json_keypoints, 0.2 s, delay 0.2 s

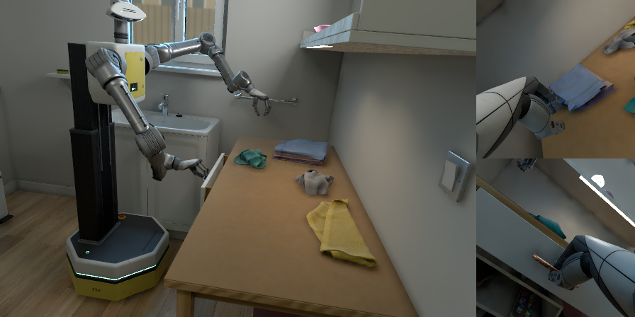R 511 -35 712, 71 0 -71, 71 0 71, 0, tips 18 46 133, 19 56 134, 6 55 133, -12 55 132. L 745 332 1001, 17 0 -98, -98 11 -17, 22, tips 15 -32 134, 25 -69 135, 7 -70 135, -11 -69 132. Base. Camera 831 -1538 1363, -10 94 -33, 99 14 8
{"right": {"points": [426.5, -34.4, 796.8, 504.1, -34.6, 704.7, 518.2, -34.5, 718.8], "thumb": [17.9, 46.1, 133.2], "index": [18.8, 55.9, 134.1], "middle": [6.4, 54.7, 132.8], "ring": [-11.6, 55.5, 131.9]}, "left": {"points": [724.3, 332.3, 1119.2, 724.7, 334.5, 997.4, 765.5, 329.9, 1004.6], "thumb": [15.4, -31.6, 134.3], "index": [25.4, -69.0, 135.0], "middle": [6.6, -70.0, 134.8], "ring": [-10.9, -69.5, 131.6]}, "base": [0.0, 0.0, 0.000]}

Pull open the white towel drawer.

{"right": {"points": [384.0, -33.6, 800.9, 461.5, -34.0, 708.7, 476.1, -34.0, 723.2], "thumb": [20.7, 74.8, 118.3], "index": [21.5, 40.4, 126.6], "middle": [5.5, 49.9, 130.1], "ring": [-11.2, 49.1, 128.9]}, "left": {"points": [722.8, 332.3, 1119.8, 723.3, 334.5, 998.1, 764.2, 329.9, 1005.3], "thumb": [15.2, -32.0, 134.3]}, "base": [0.1, 0.0, 0.000]}
